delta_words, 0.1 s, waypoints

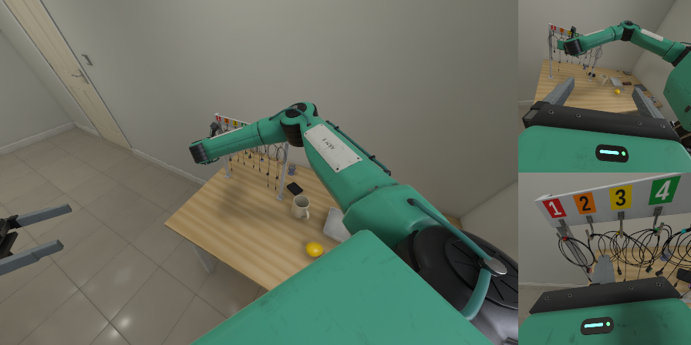R -152 463 700, 30 35 89, 95 0 -32, 0. L -401 317 174, 79 15 59, 61 -18 -77, 110. Base. Head -29 44. Camera 783, 0 69 72, 100 0 0

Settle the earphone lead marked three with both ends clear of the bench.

R right 3 down 10 near 2 tipaway 0 L down 1 tipaway 0 B500500501 E501500
